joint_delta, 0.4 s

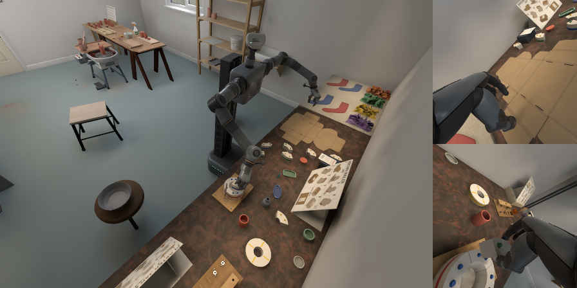R joints 42 101 -81 100 44 -64 98, 433 -669 909, -25 -23 -94, 42 -90 11, 15, tips 16 24 123, 25 66 125, 6 45 64, -14 43 57. L joints 13 94 -32 86 127 -39 -48, 517 540 907, 3 -4 -100, -90 44 -5, 31, tips 16 -14 123, 26 -78 125, 6 -44 75, -13 -40 66. Torso joints 681. Base. Camera 632 -1236 1859, -39 57 -72, 80 59 4

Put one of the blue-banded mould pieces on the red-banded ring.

R470480486464476541522485t504521494i498478492m500500501r500500500 L499501501500502500498499t500500500i500500500m500500500r500500500 B500500500
